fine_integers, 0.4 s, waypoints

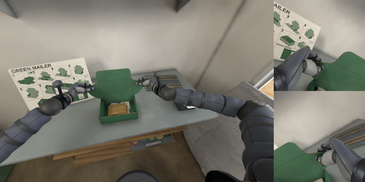R 605 -97 1022, 43 80 -41, 88 -47 0, 0, tips 15 38 123, 20 51 124, 4 53 125, -13 57 121, -28 63 109. L 606 183 1023, 42 -81 -41, -89 -46 0, 0, tips 15 -36 123, 20 -49 124, 4 -50 125, -12 -53 121, -28 -61 109. Base. Camera 131 -13 1426, 70 -11 -71, -16 -99 0
60499,-9672,102212,-19341,-11563,-12450,0,1493,3827,12347,2048,5124,12388,410,5257,12487,-1267,5660,12053,-2759,6302,10919,60563,18321,102316,19244,-11696,12442,0,1522,-3626,12316,1960,-4923,12410,385,-4995,12517,-1208,-5302,12104,-2778,-6120,10854,0,0,0

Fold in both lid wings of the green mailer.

60494,-9743,102276,-19363,-11537,-12455,0,1764,5797,11480,2003,4223,11977,467,4411,12044,-1244,5525,12023,-2762,6294,10921,60558,18416,102322,19271,-11664,12434,0,1729,-5714,11432,2013,-3932,11889,467,-4039,12042,-1164,-4994,11962,-2769,-6139,10851,0,0,0
